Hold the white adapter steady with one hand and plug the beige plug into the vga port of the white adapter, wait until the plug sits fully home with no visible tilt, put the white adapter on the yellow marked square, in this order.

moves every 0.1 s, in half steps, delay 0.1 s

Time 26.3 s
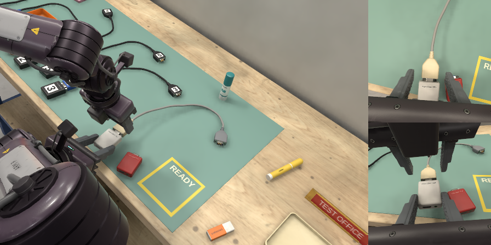C548 R473663369550546574583500444041e478575278 L479654380519594528582500443055e392575362

R535498480500492500500e520482462 L487446484
R549498474500490500500e534492446 L489456483
R560500468500490500500e538494433 L492468487
R566500467500488500500e537498427 L495480495
R566498467500486500500e536508423
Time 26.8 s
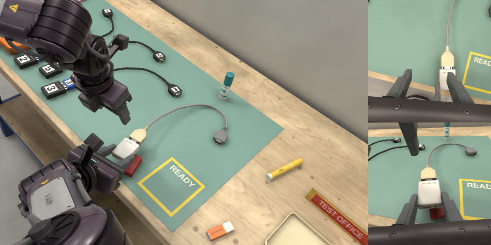C548 R487663362543546577587500452041e486572262 L477643377519594528582500443062e390568360

R566496467500488500500e536518421
R564498468500488500500e532526422
R560504470500488500500e527534429
R554508473500490500500e522542436
R547512476502492500500e517544445
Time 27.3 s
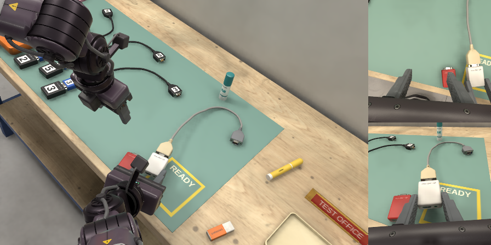C548 R505664354534547582592500462041e494579240 L477643377519594528582500443062e390568360

R535516480500492500500e512540460
R526516486500494500500e508534474
R517516491e505528491
R509518494500498500500e504522499 Le507498493
R504516497e504524499
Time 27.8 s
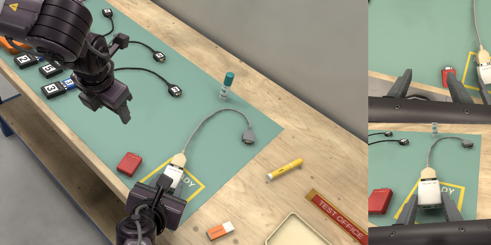C548 R512670350529547583594501467041e496587233 L477643377519594528583500444062e390567360

R500512498e503520504
R498510498e502518502
R498506500e502518500 L496498499
R498506498e502514498
Re500514502
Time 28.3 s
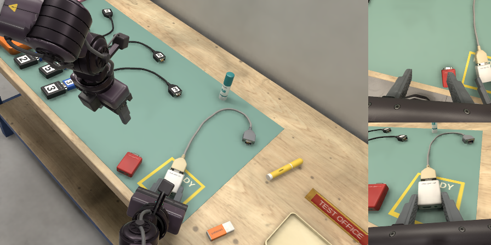C548 R513673350529547583594501467041e497592232 L477643377519594528582500443062e390567360

hold
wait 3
R498500500500500500525
hold
hold
hold
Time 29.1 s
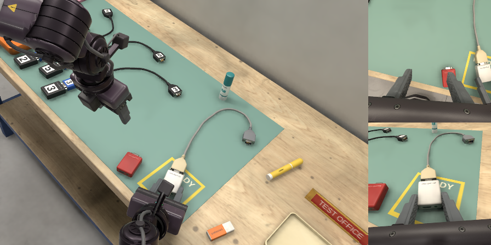C548 R513673350529547583594501467047e497593231 L477643376519594528582500443062e390567360

hold
hold
R495492497500500500460
R495488493500500498460
R494484489500500498469e500510478
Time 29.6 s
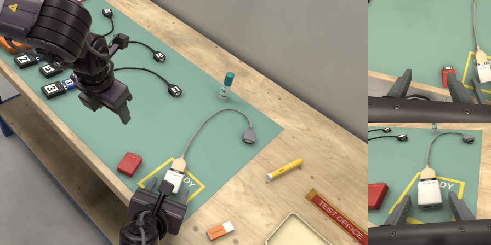C548 R513672349529547583594500467066e497592230 L477643377519594528582500443062e390567360

R491478483500500500500e499518466
R488468474e496510452
R485458468500500500512e492510440
R484448462500500500525e488504435
R483446456
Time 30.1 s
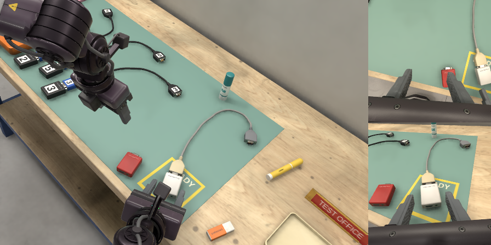C548 R510663341529547583594500467066e495595215 L477643376519594528582500443062e390567360

R483442456
R483448460
R485460468
R489472480
R494484489
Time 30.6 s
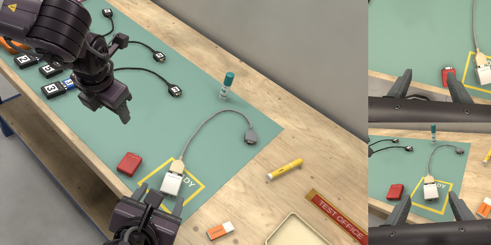C548 R506651331529547583594500467066e490595201 L477643376519594528582500443062e390567360

hold
hold
hold
hold
hold
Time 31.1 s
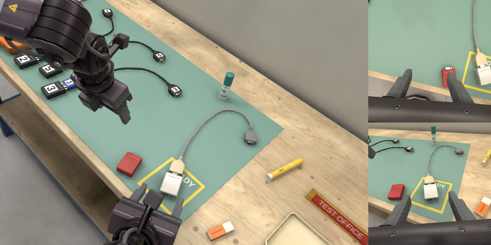C548 R506650331529547583594501467066e489595200 L477643377519594528582500443062e390567360

hold
hold
hold
hold
hold
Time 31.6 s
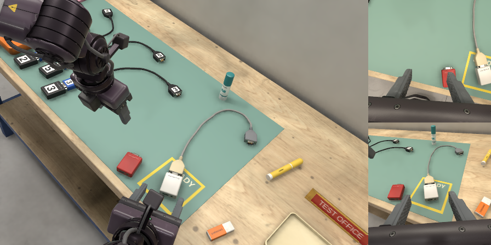C548 R506650331529547583594501467066e489595200 L477643377519594528582500443062e390567360

hold
hold
hold
hold
hold
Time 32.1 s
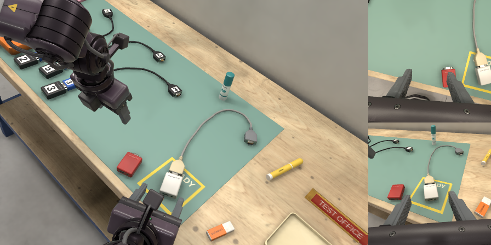C548 R506650331529547583594501467066e489595200 L477643377519594528582500443062e390567360

done
